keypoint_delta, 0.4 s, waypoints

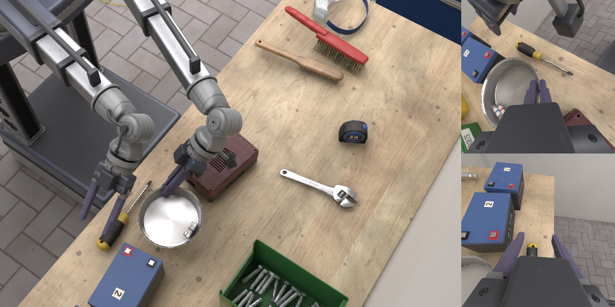R -264 1211 475, -40 66 -63, -84 0 53, 54. L -114 1236 567, -56 77 -32, -18 27 95, 6. Camera 1329, 3 88 47, 100 -3 0

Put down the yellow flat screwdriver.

R500500501500500499500500499 L503500498501497493499499504
